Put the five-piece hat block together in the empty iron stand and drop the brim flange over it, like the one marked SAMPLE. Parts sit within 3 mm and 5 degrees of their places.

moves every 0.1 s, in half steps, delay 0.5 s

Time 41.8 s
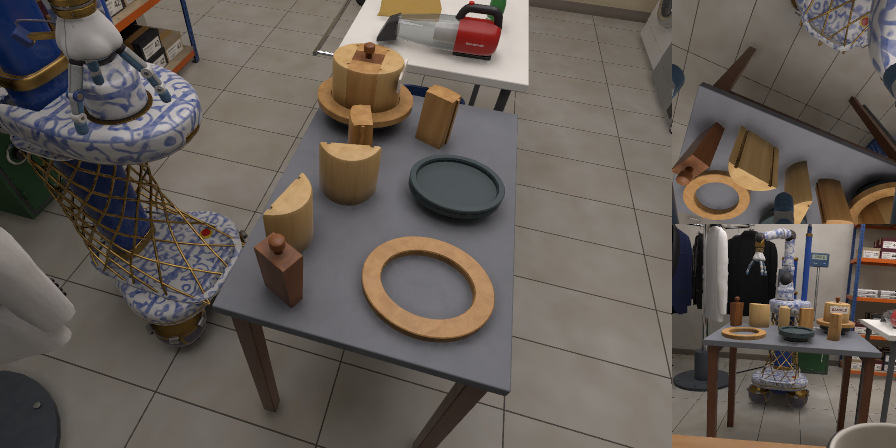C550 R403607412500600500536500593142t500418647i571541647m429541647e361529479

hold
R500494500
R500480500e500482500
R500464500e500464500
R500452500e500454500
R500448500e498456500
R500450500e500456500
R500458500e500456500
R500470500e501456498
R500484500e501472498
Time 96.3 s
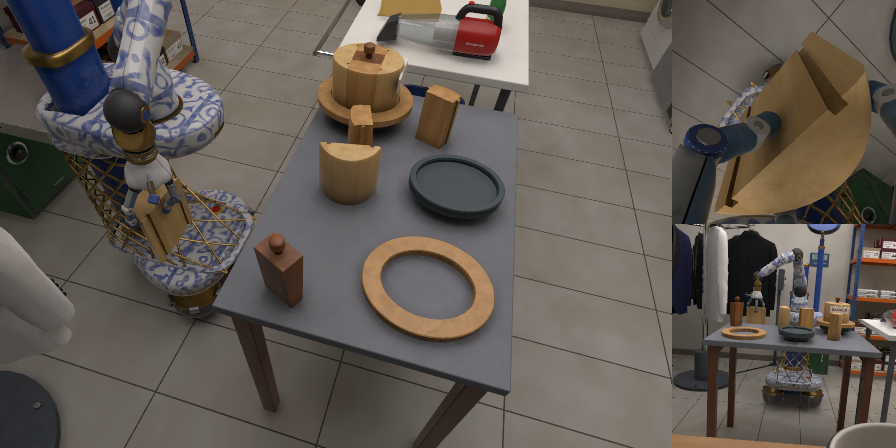C550 R403674410495600500401495513076t500489647i552533648m445534648e417568478

R500458502e500460502
R500458500e502460501
R500456500e500460502
R500460500e500460500
R500456500e500458502
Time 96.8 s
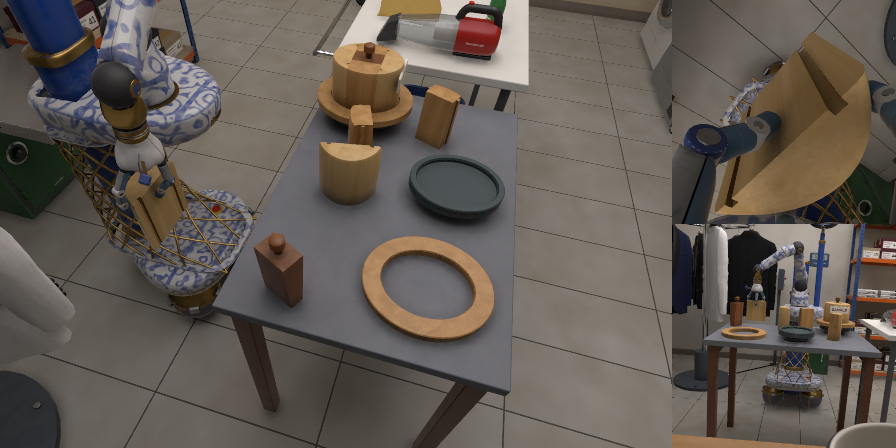C550 R403662410495600500401495513076t500489647i552533648m445534648e417556478

R500456500e502458501
R500454500e500458502
R500456500e500458502
R500458500e500458500
R500464500e501460498
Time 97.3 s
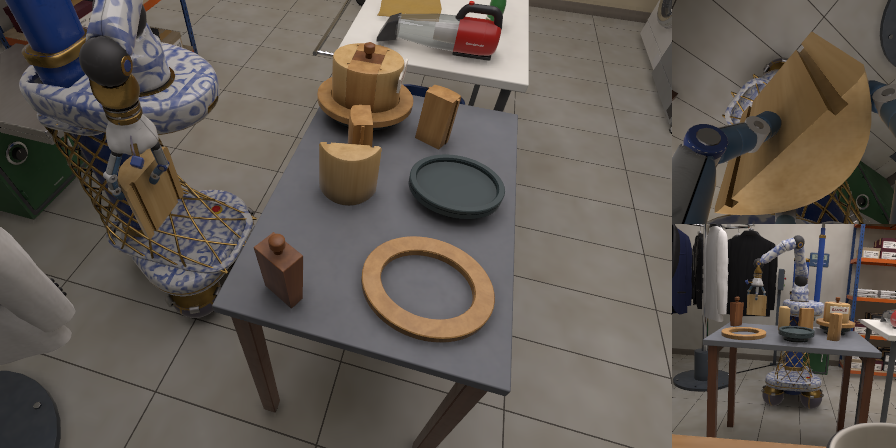C550 R403651410495600500401495513076t500489647i552533648m445534648e417546478

R500472500e503466497
Re503484497
hold
hold
R498494500
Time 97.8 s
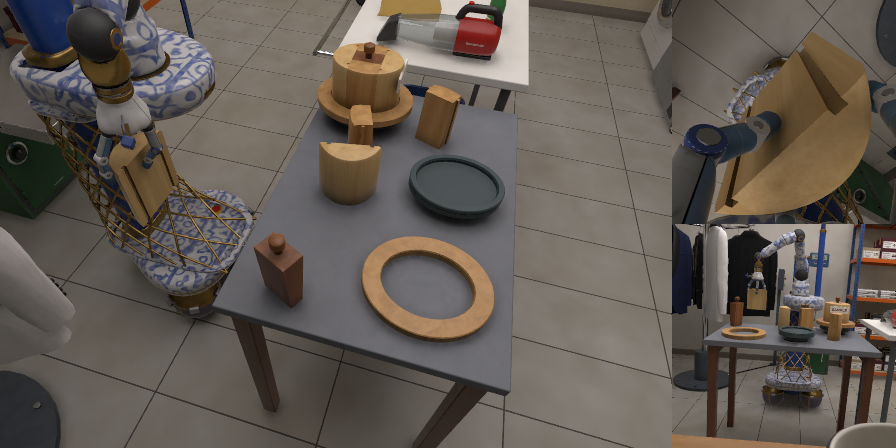C550 R403640410495600500401495513076t500489647i552533648m445534648e417535478

hold
hold
B502501500
B508503500
B516505500
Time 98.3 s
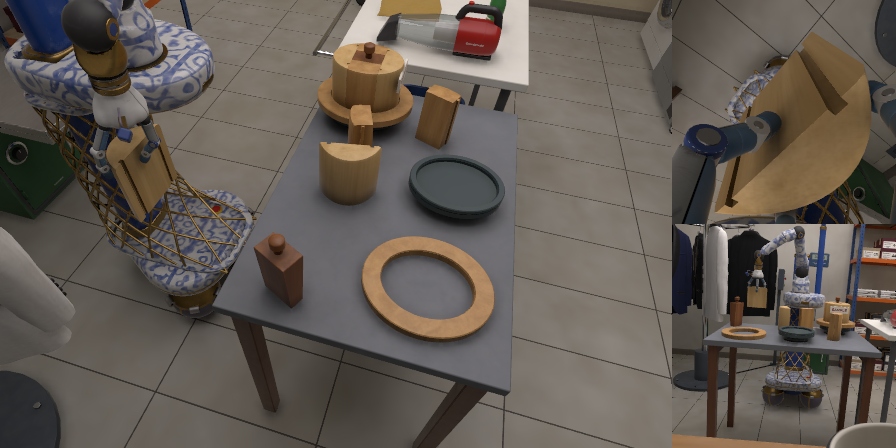C550 R403638410495600500401495513076t500489647i552533648m445534648e418531477

B524507501
B530509501
B535511501
B539513501
B543514501
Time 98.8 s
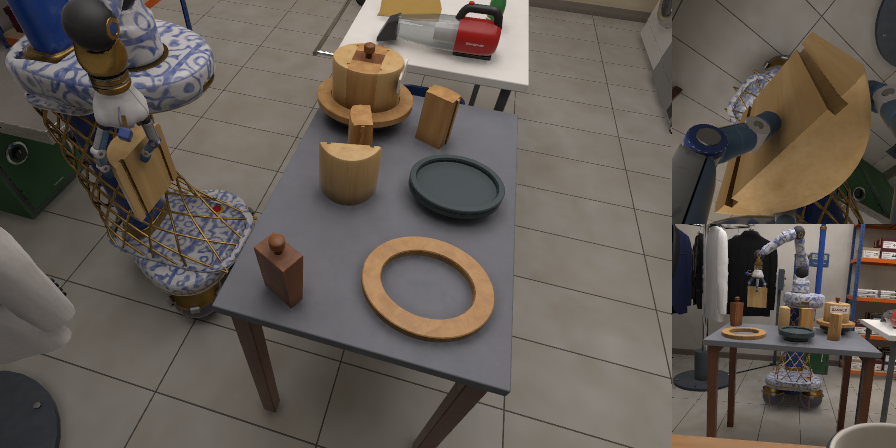C550 R404637410495600500401495513076t500489647i552533648m445534648e419531477

B545514501
B546514501
R500496500 B545514501
B542513501
B538512501
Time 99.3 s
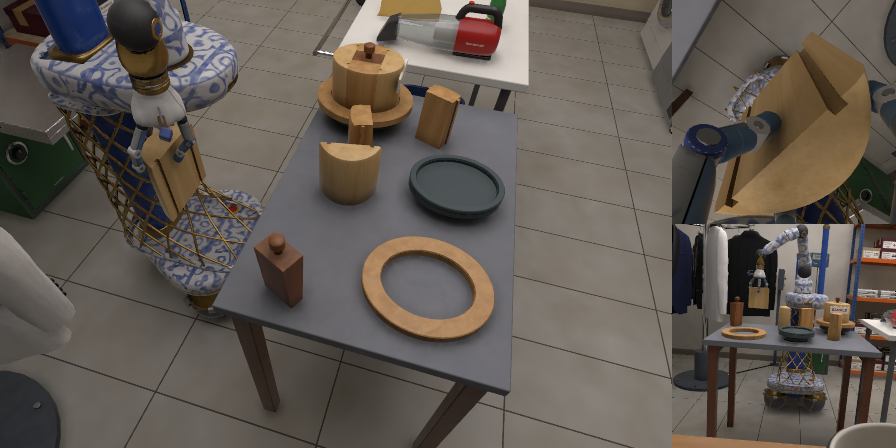C550 R421637411495600500401495512076t500489647i552533648m445534648e436531478

B534511501
B529509501
B522507501
B514504501
B507502500
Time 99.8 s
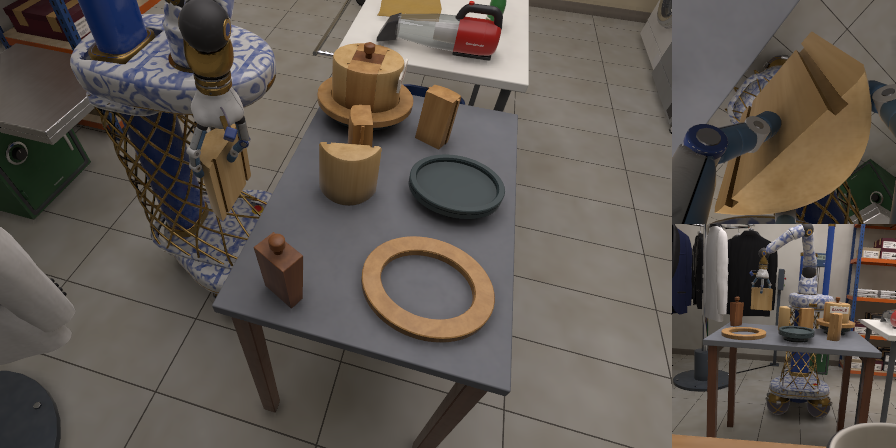C550 R447637411495600500401495512076t500489647i552533648m445534648e461531478

hold
hold
hold
hold
R502474501
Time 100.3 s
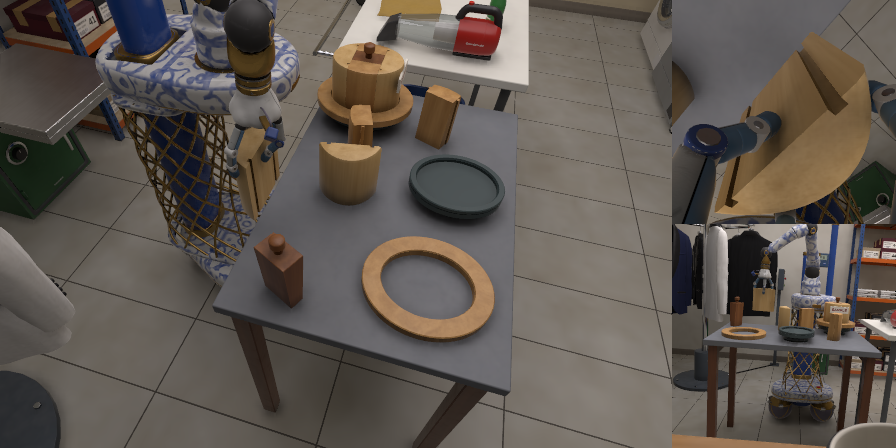C550 R461637412495600500401495512076t500489647i552533648m445534648e475531479

R507448502
R522426507
R542418512
R573426519
R595448526
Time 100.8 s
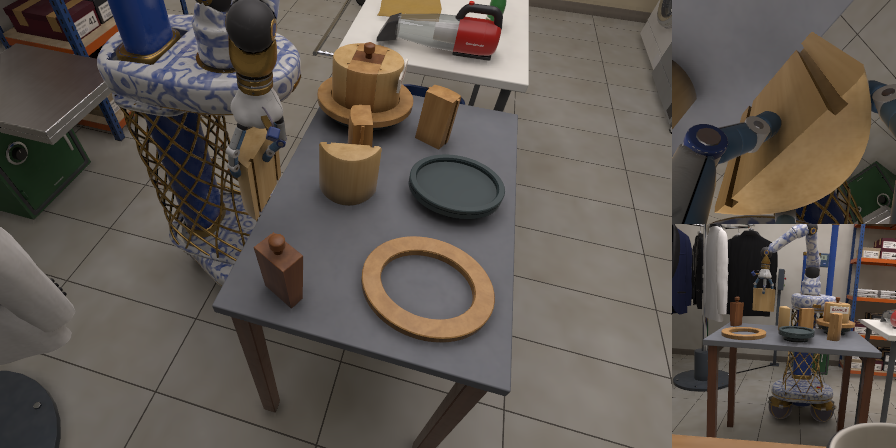C550 R462637412495600500401495512076t500489647i552533648m445534648e476531479

R610474531
R613492532
R615498534501500498500
R615500534
R613500532
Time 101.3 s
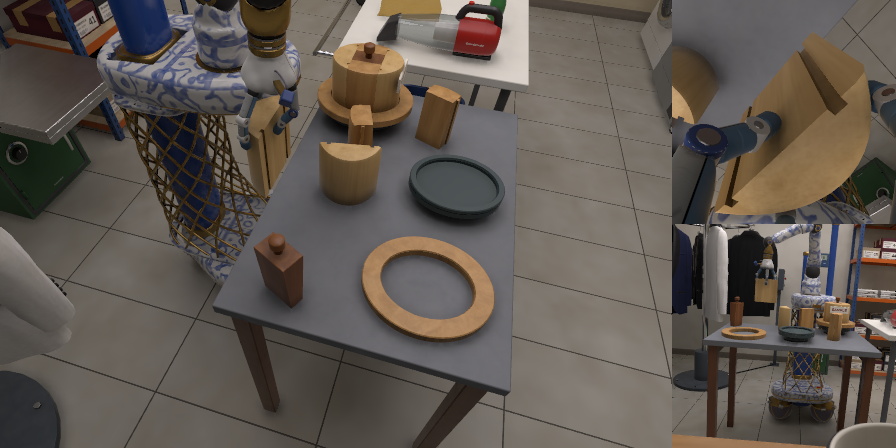C550 R470620414495600500401495512076t500489647i552533648m445534648e473526489

R613500532
R613500532
R613500532
R613500532
R613500532
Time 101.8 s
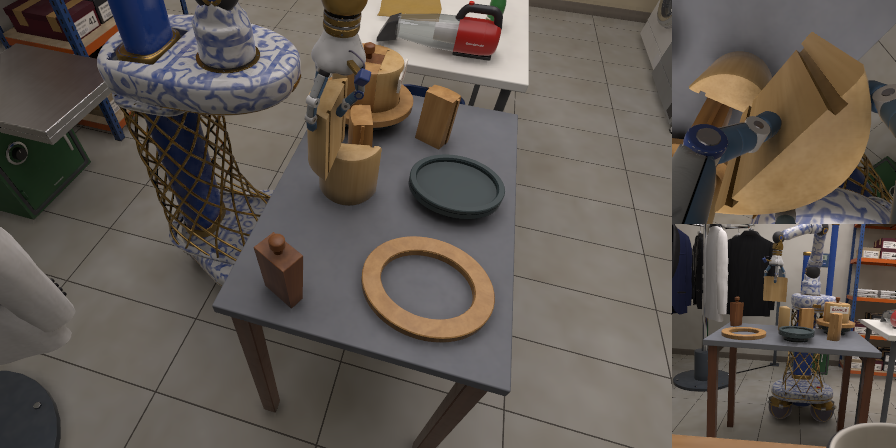C550 R500617422495600500401495512076t500489647i552533648m445534648e481530496

R612506530
R610518531
R599542527501498496500
R584564523
R560580516
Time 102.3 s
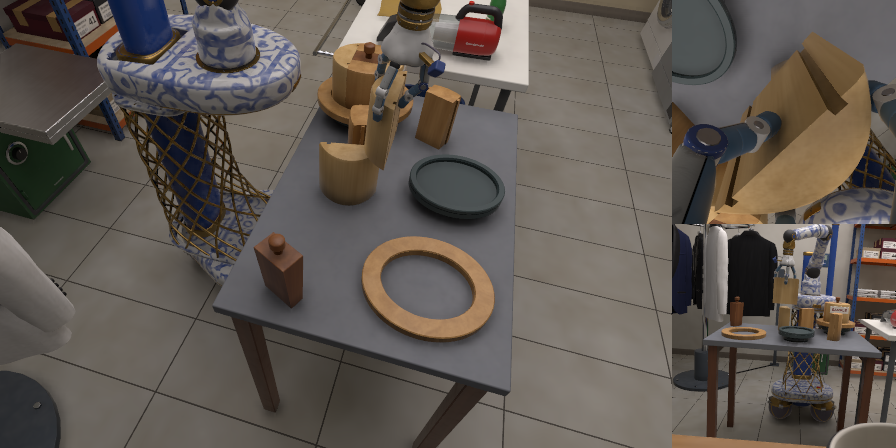C550 R530618431494600500401494512076t500489647i552533648m445534648e492539499

R537586509e530556497
R517572502
R506550499
R500524498
hold
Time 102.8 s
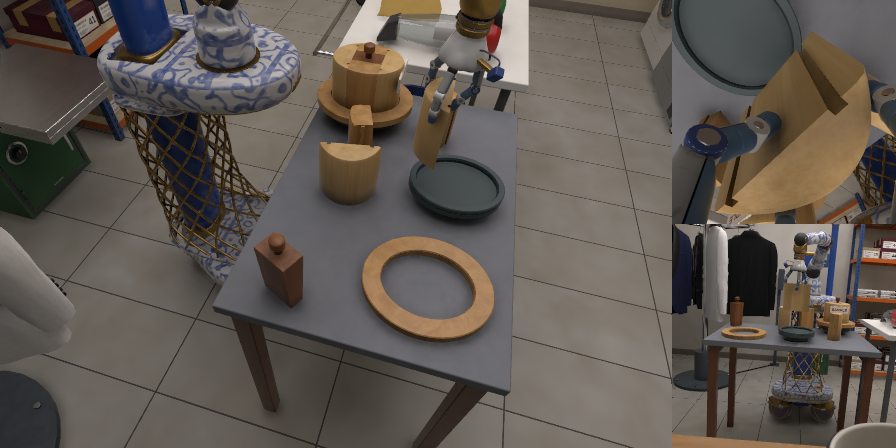C550 R557626439495600500401495511076t500489647i552533648m444534648e504555496

R498496500
hold
R498498499
R497510497
R495520495500500502500
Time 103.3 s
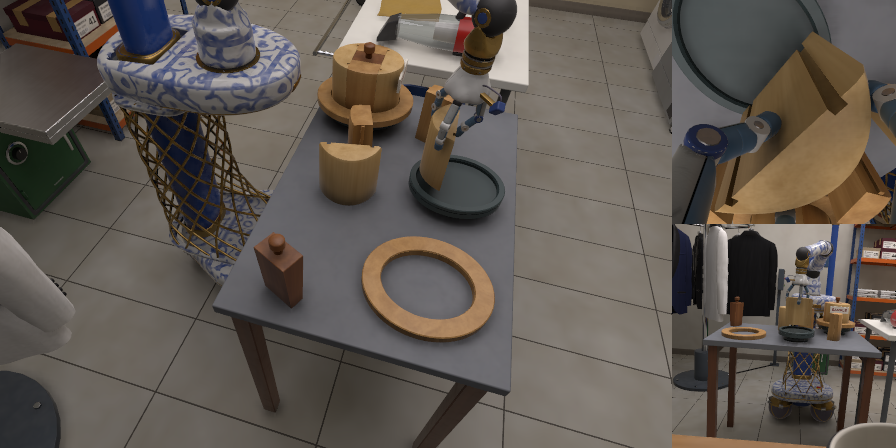C550 R563643440496600500401496511076t500489647i552533648m444534648e509564495

R495522495
R495520497
R498516499
R498512500
R500506500
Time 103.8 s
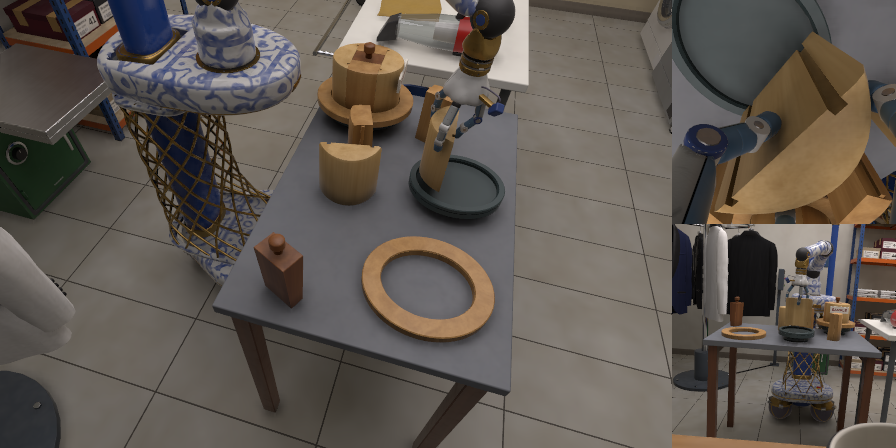C550 R563644440496600500401496511076t500489647i552533648m444534648e509565495

hold
R498500500
hold
R498502500t500501500i493492501m509491501
Rt500491503i497494501m505493501
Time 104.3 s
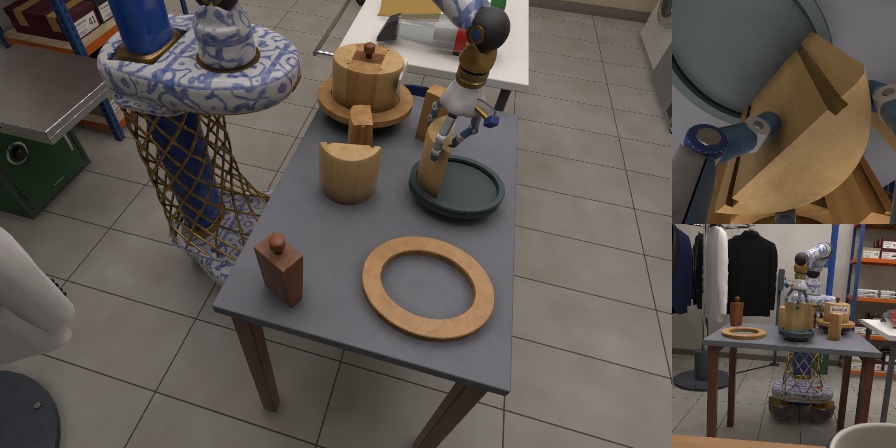C550 R562650439495600500401495511076t500489647i552533648m444534648e510567494

Rt500468506i506500501m497499502
Rt500448503i514507500m489506501
Rt500445496i517511497m485510498
Rt500460492i512508497
hold
Ri503502499
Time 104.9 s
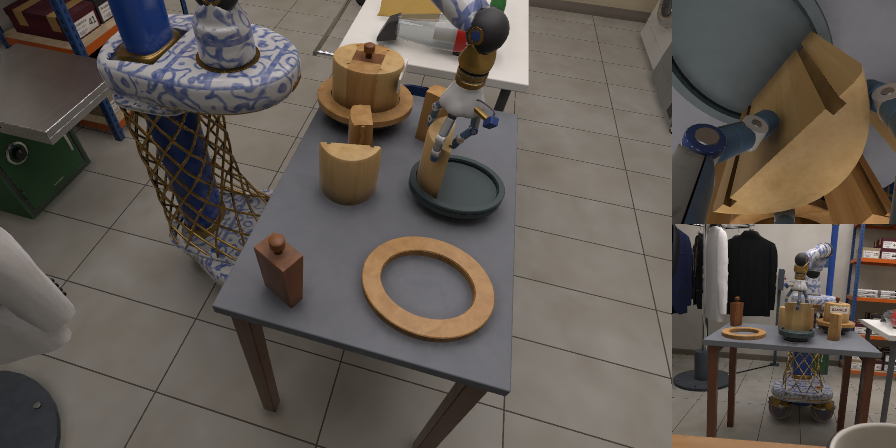C550 R562650439495600500401495511077t500485649i552531649m444532648e510567494

Rt500498500m499501500
Rt500501500
R500496500t500507500i497498500m503498500
R500476500t500512500i492496500m508495500
R500452500t500512500i489494500m510494500
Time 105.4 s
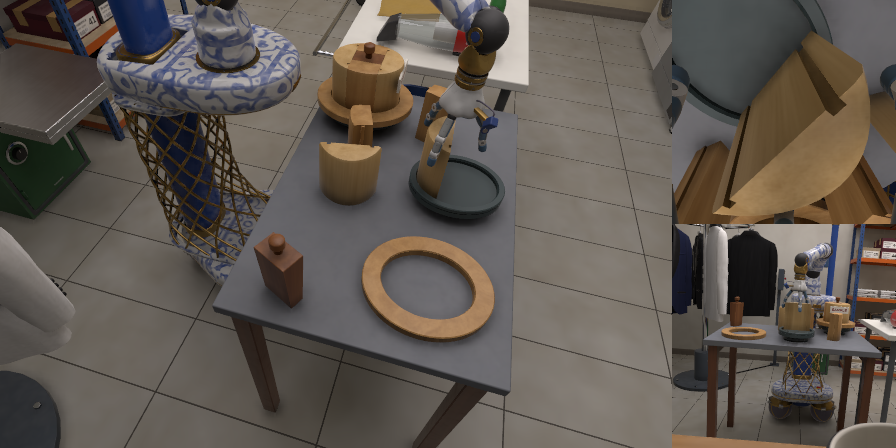C550 R562650439495600500401495511142t500419647i570540647m430540647e510567494

R498424500500498500500t500504501i497498501m503498501
R489410498498492500500t500509502i486492503m514492503
R462426497494468501500t500498500i497498500m503498500
R431458494490444502500t500499499i499500499m500500499
R414486494489430505500t500498499i503502499m497502499
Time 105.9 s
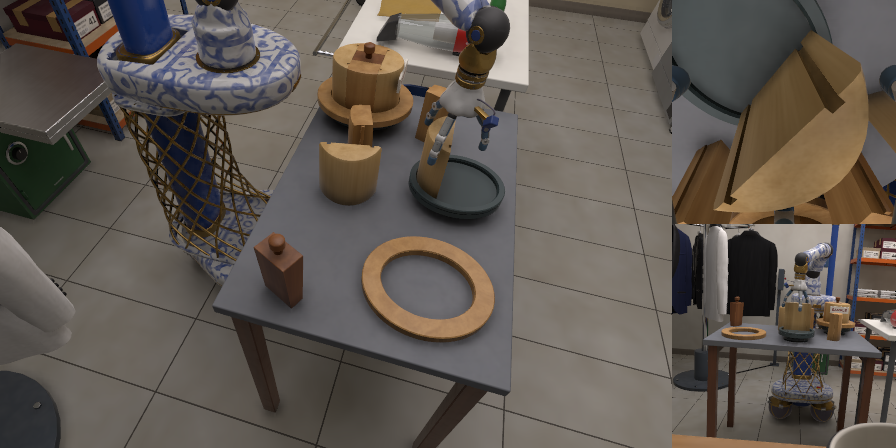C550 R562649439495600500401495511137t500424647i567539647m433538647e509566494

R408502494487424507500t500512501i486492501m514492501
R405512492486422510500t500502499i501500499m499500499e453440536
R404514493485422514500m496502498
R404512495485422516500t500495499
R406512494486424518500
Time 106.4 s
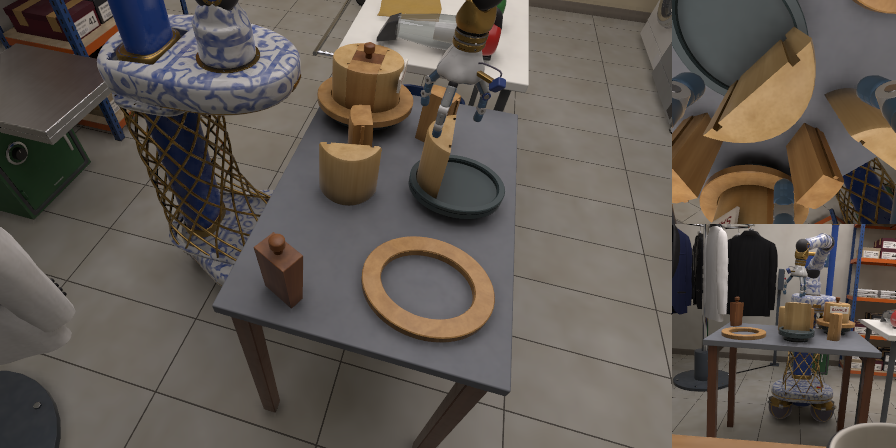C550 R554631438496600495401496489118t500430647i557533648m443533648e503552499

R408512494486426520500m499501500
R414514494486432520500
R427518495488442517500
R441524496490454517500
R464532496495472512500
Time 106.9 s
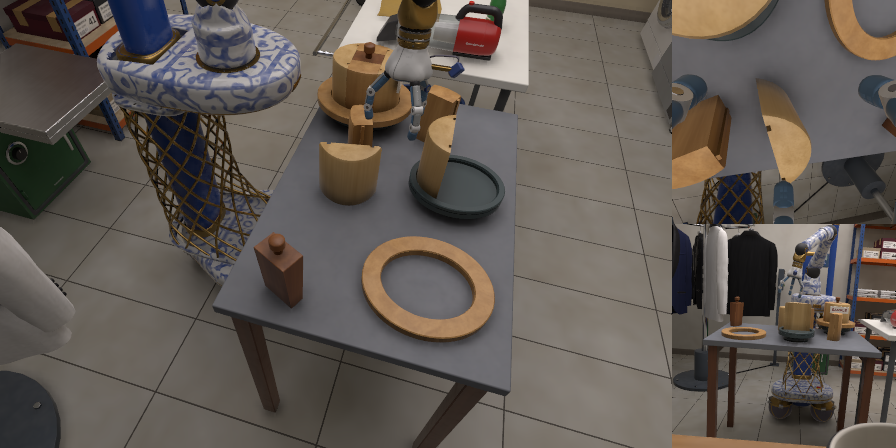C550 R530634436497598481432484429118t500433646i557533647m442533647e489536507

R483536498497488505500
R494524499
hold
R500500500
hold
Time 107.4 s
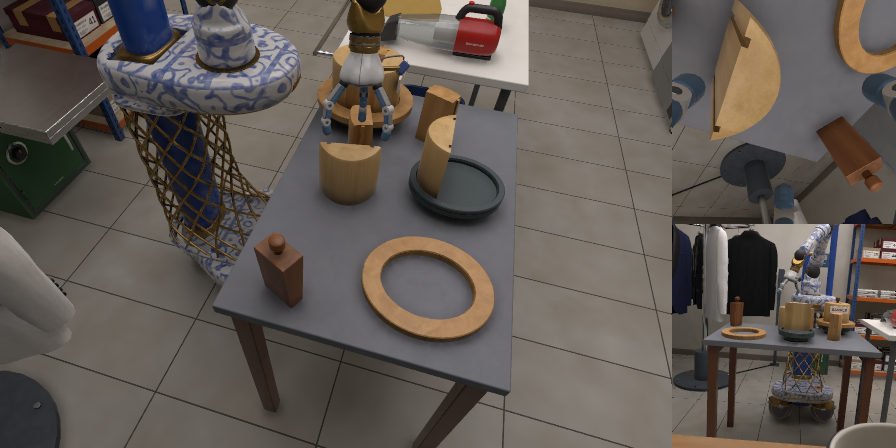C550 R509638435497595468484468407120t500432647i559534647m441534647e478527507

R500504500500500502500t500504500i497499500m502499500
R500518500501500506500t500506500i496498500m504498500
R500536500504502509500i496497500m504498500
R502550500505502511500i496497500m504498500
R500554500504502509500i496498500m504497500
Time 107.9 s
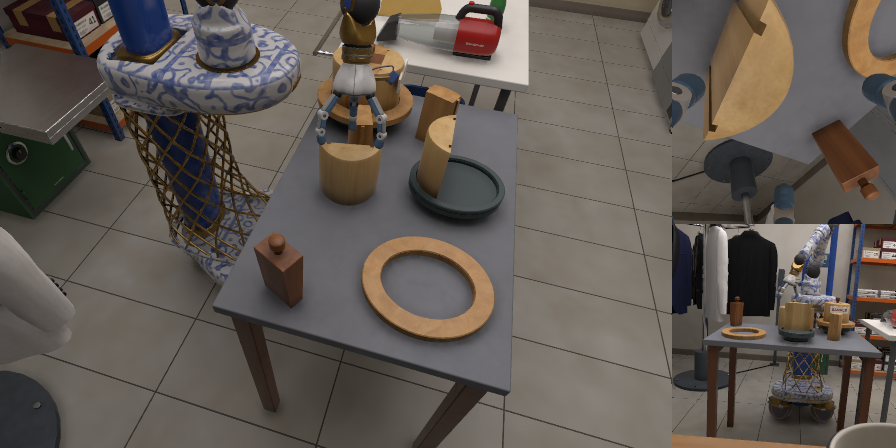C550 R507643434497594467490466406120t500432647i559534647m441534647e479528506

R500550500503502505500t500501500m504498500
R500546500t500502500i498499500m503498500
R500542500t500499500i498499500
R498536500t500507500i489493500m510494500
R498520500t500501500i500499500m501500500
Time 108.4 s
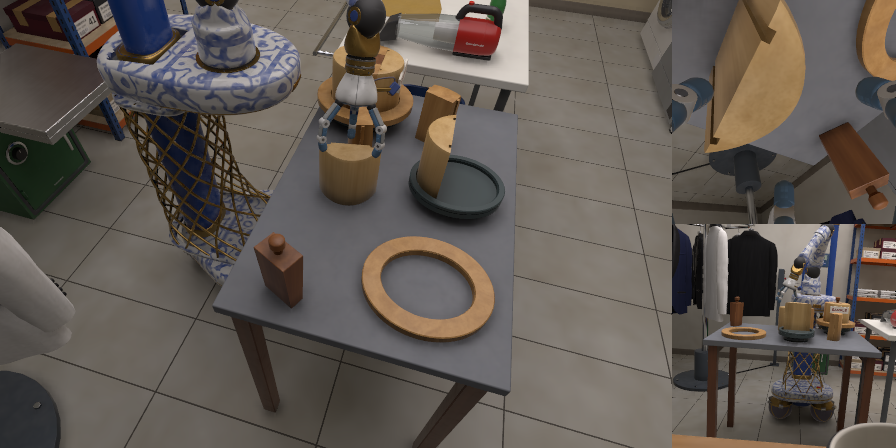C550 R507650434491595469491468406110t500438647i554531646m445532647e486533504

R500506500t500501500i502501500m498501500
Ri505503500
hold
hold
hold
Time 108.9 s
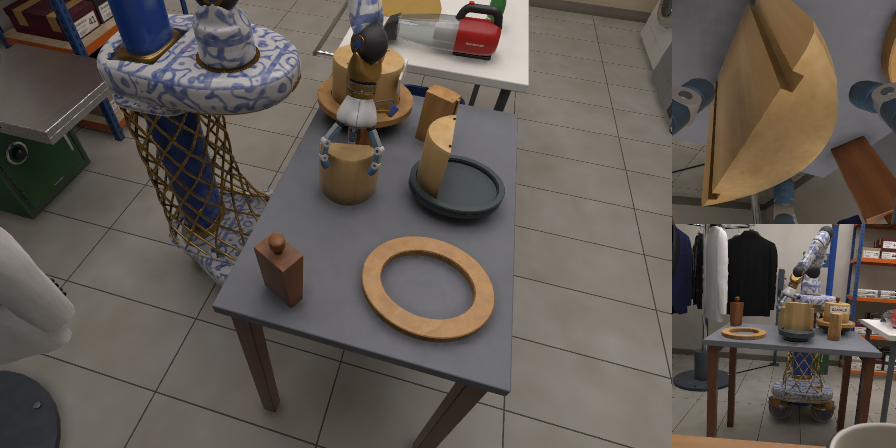C550 R507662434488595470491469405099t500440647i549528647m451528647e493540500

hold
R502500501
hold
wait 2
Rt500508500i495497500m505497500
Rt500514500i490495500m510495500
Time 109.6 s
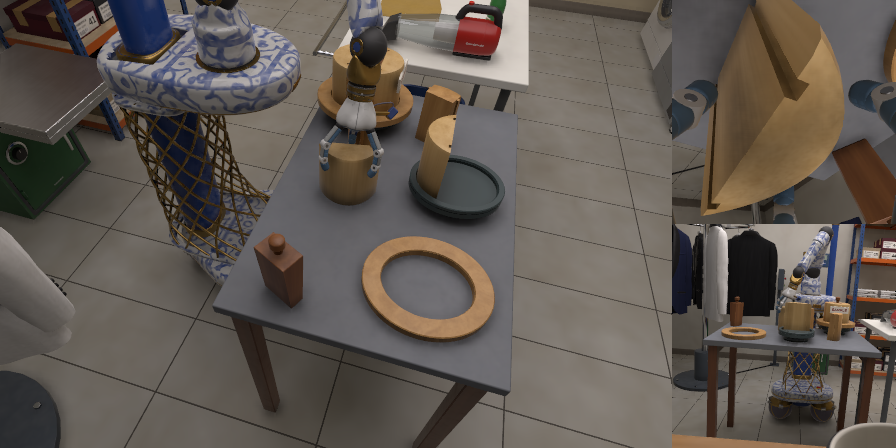C550 R507663434488595470491469405102t500441647i551529647m449529647e494540500

Ri489494500m510494500
Ri490494500m510494500
Rt500505500i490494500m510494500
Rt500509500i490494500m510494500
Rt500502500i499500500m501500500
Rt500508498i492495497m509494497
Rt500517496i481489493m520487493
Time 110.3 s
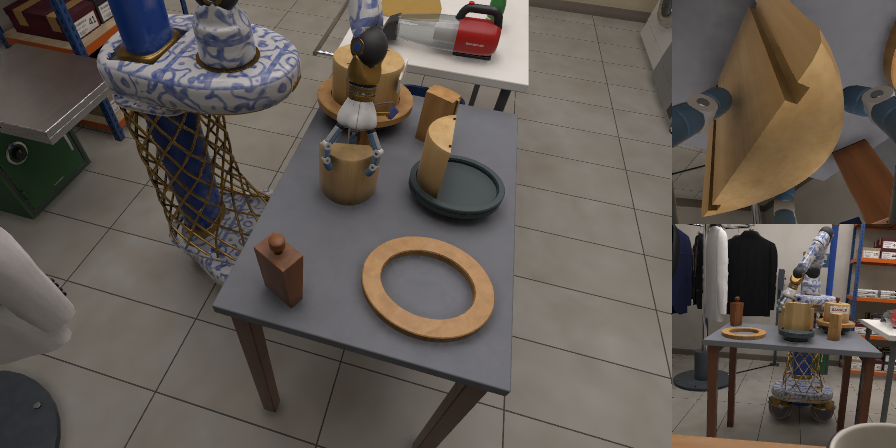C550 R507663435488595470491469405082t500453647i543525647m457525647e494541500

Rt500523493i475485489m527483489
R500496500i477486491m525484490
R500494498i481485492m522484491
R500490498498500500500i483485493m518484492
R500482500t500524493i484485493
R500472502m517483492
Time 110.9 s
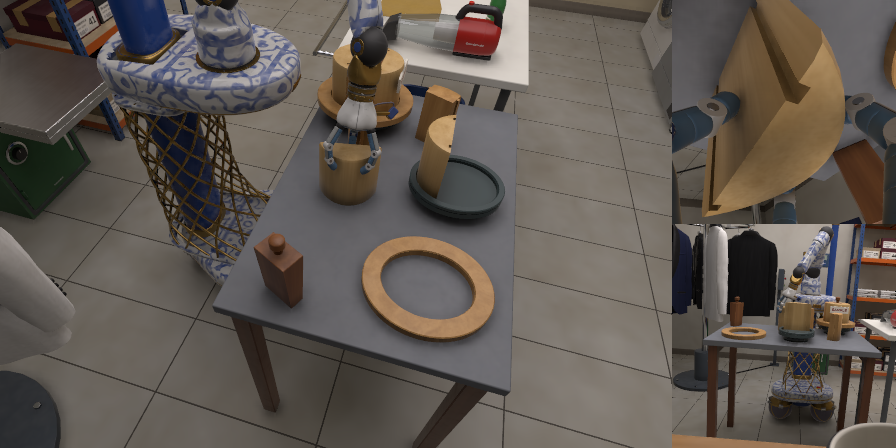C550 R507663435488595470491469405064t500457647i532519646m466520646e494541500

R500458500
R500438500i485484493m516482492
R500424500
R500426500t500523494i485484493m516482492
R500440500
